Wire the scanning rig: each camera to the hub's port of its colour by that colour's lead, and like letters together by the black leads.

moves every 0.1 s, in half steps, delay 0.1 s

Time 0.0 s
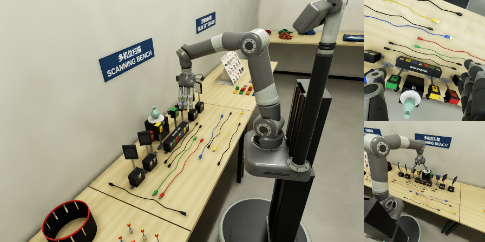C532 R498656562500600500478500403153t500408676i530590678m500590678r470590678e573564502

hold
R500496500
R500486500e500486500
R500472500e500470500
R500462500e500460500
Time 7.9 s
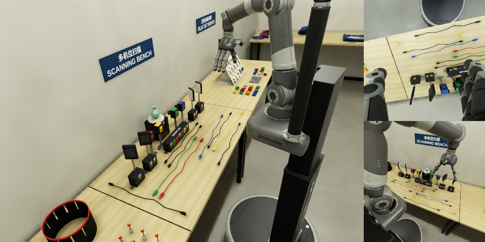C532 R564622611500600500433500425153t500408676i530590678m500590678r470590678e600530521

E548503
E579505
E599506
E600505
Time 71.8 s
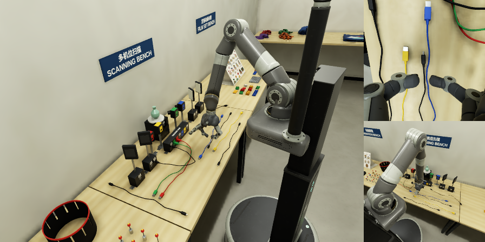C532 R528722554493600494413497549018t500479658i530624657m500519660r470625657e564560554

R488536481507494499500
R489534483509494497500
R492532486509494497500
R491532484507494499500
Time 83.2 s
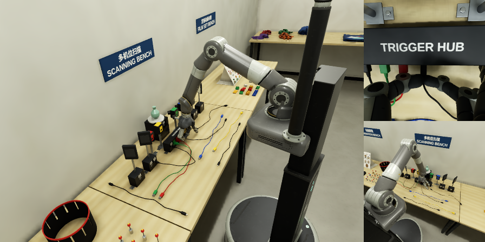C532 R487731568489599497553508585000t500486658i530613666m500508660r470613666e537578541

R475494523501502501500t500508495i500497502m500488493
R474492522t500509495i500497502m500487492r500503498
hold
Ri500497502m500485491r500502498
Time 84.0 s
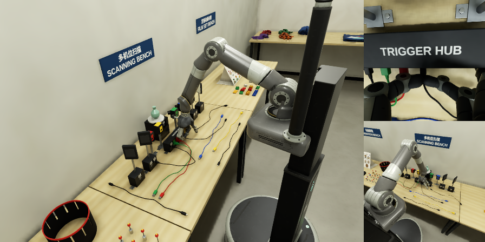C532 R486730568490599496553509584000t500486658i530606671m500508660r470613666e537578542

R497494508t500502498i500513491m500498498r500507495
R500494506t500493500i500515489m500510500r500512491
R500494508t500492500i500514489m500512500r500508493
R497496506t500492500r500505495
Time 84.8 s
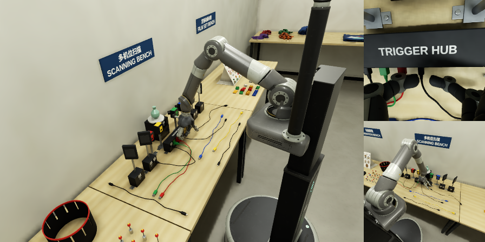C532 R486729569488599497554509584019t500478657i530624657m500519660r470621660e538577542

R529454487501480499500t500502501
R548456469501464499500r500505496
R561468457504448499500
R561478454504442499500r500503497
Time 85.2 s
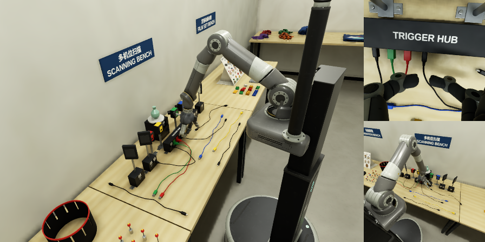C532 R493722565490599497539507592018t500478658i530624657m500519660r470622659e543569540

R555484454504442499500
R553490454504442499500
R550492454504442499500
R547494451503442500500
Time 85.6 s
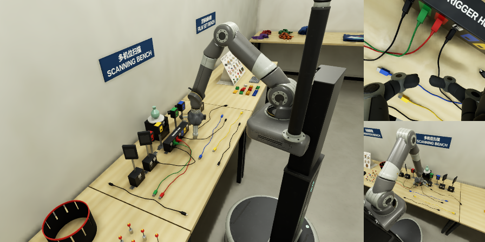C532 R505718555491600497494503600018t500479658i530624657m500519660r470625657e550560539

R546494446503442500500
R543496441503442500500
R533500436503442500500
R508512438501446501500
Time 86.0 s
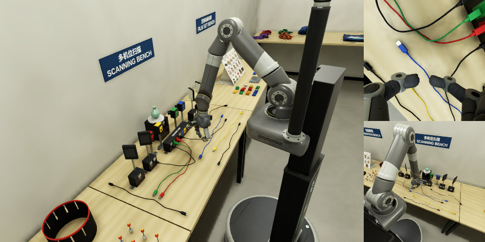C532 R516717543492600496450499587018t500479658i530624657m500519660r470625657e554555537

R482522446501454501500
R474528467501472501500
R475526488500488500500
R487516498
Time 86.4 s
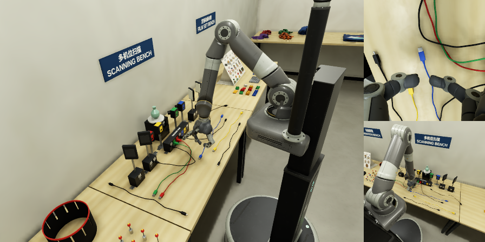C532 R514721532492600496424497565018t500479658i530624657m500519660r470625657e549558533

hold
hold
hold
R500520500
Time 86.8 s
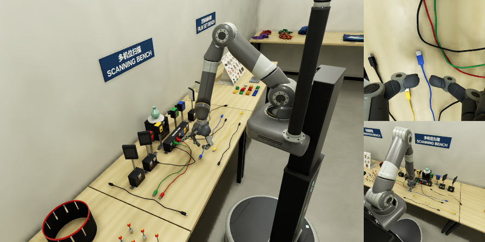C532 R512723531493600495423498564018t500479658i530624657m500519660r470625657e547560533

R500540500501500501500
R501548499
R501546499
R501538499
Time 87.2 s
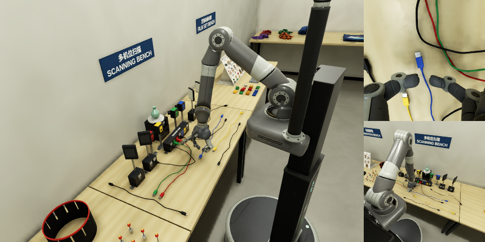C532 R512730531492600495423497564018t500479658i530624657m500519660r470625656e542565533

R500528500
R501522499
R501516499t500504500m500496500
R500510500t500505500m500495500
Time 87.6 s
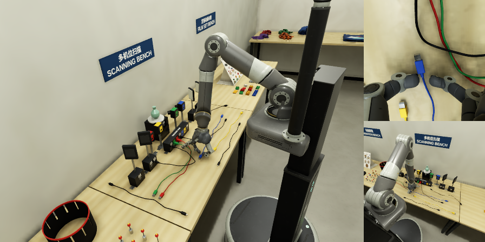C532 R513737531492600496423497564018t500479658i530625657m500519660r470625656e537571534

Rm500495500
Rt500503500m500495500
Rt500503500m500495500
Rm500495500
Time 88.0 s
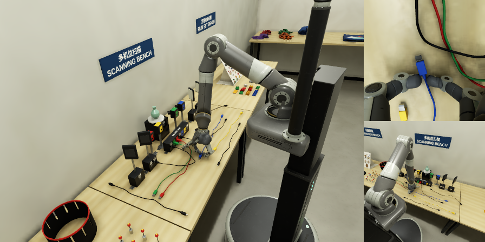C532 R513738531492600495423497564008t500483657i530625657m500514660r470625656e537572534

Rt500503500m500495500
Rt500503500m500495500
Rt500499501m500495500
Rt500502499i500499501m500495497r500499501
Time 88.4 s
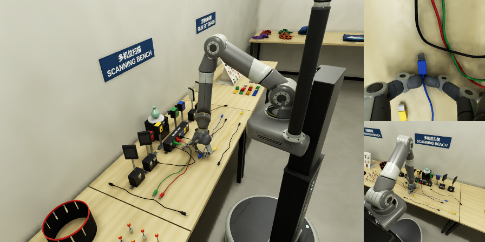C532 R513738531492600496423497564000t500485657i530625657m500509660r470625656e537572534

R501500501t500503499i500496503m500495497r500496504
R503494500i500494505r500494505
R500484500i500494505
R499468501499510501500i500495504
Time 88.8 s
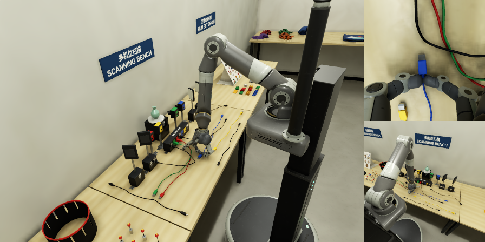C532 R513738531492600496423497564000t500485658i530621660m500508660r470622660e537572534

R500456503497524500500i500495504m500495497r500495504
R501456507497540500500i500495503r500494504
R501464513497552500500i500496503r500494504
R502472517497556500500r500497502
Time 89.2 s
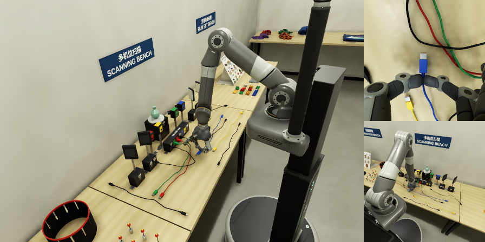C532 R512729532491599496436497577000t500486658i530614665m500508660r470616664e542565533

R501476521499556501500i500501500
R501482524499556501500i500501499r500501499
R499488525497556503500i500502499r500502499
R499492528497556503500
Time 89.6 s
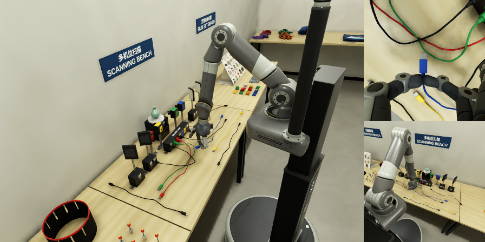C532 R513724536489599498474499597000t500486658i530613666m500508660r470613666e546560532

R500494530499556501500i500502499r500502499
R498498530499556501500i500502498r500501499
R496500534500554503500i500503497
R493502545500548503500i500502498
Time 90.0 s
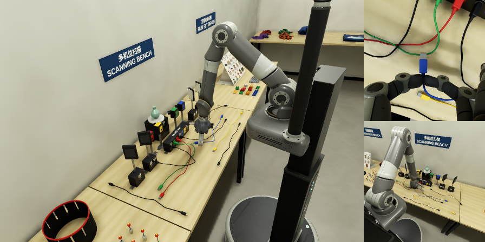C532 R512723543487599502519501598000t500486658i530616665m500508660r470615665e546559532

R488506560500540503500i500499500
R478516576501522501500i500499501
R467524585500506500500
R462526579e489542543
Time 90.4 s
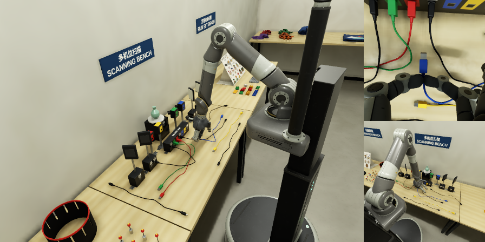C532 R509725556487599505546501589000t500486658i530616664m500508660r470616664e545563535

R462524565i500499501e488540534
R466518543e487532518
R471512524e488522508
R484504512e494510503
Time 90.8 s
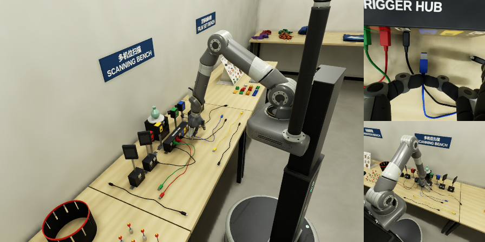C532 R501730570487599504546502589000t500486658i530616664m500508660r470616664e542571542

R496500504i500499500r500499501
Ri500498501r500498502
Ri500498502r500497502
R500500500503502503500i500498502r500497502
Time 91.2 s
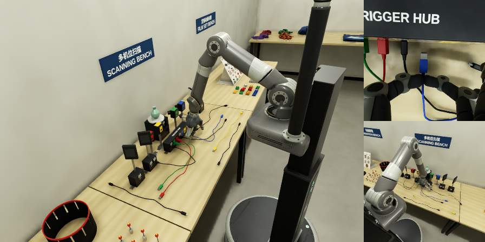C532 R499731572487599505546502589000t500486658i530614665m500508660r470615665e541573543

R494500505509502513500
R487500509515502522500i500501499
R485498511511502517500i500501499
R486498508
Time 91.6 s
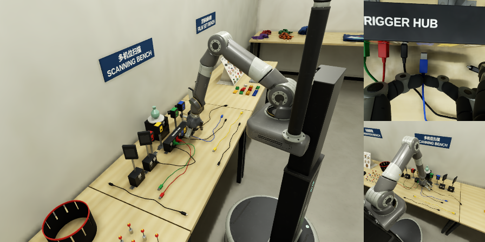C532 R497731573478597511547500588000t500486658i530613667m500508660r470613666e544572545

R486500505i500499500
R487500507i500498501
R488500508
R490500507r500499501
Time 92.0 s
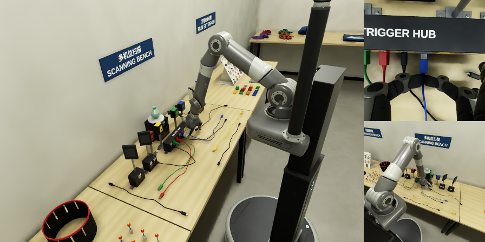C532 R494730575476596513548500588000t500486658i530612666m500507660r470612666e544573546

hold
Rt500503498r500500499
Rt500504498m500494497r500500499
Rm500493497r500501500
